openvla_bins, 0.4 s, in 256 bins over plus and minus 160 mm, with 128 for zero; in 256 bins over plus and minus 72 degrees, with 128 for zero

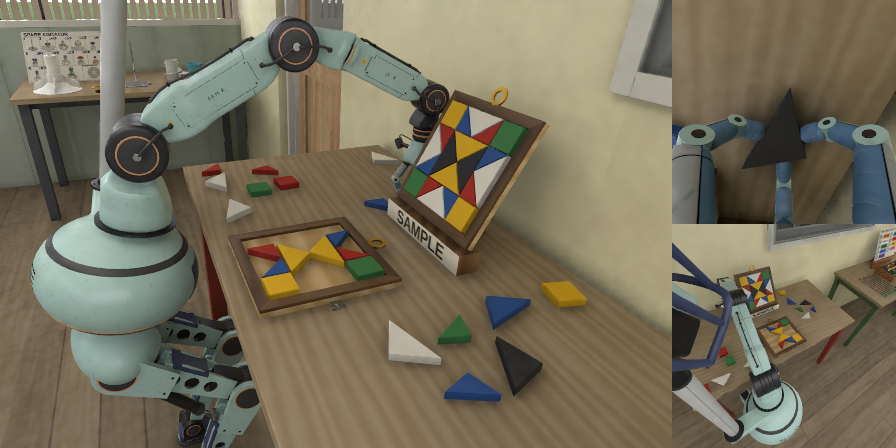R 213 -76 1219, -2 88 47, 100 -2 8, 41, tips 0 -31 133, 23 13 132, -24 14 132. Base. Camera 1323, 2 -88 -47

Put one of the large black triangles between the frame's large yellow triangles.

119 105 115 128 125 126 47 128 128 128 128 128 128 128 128 128 128 128 128
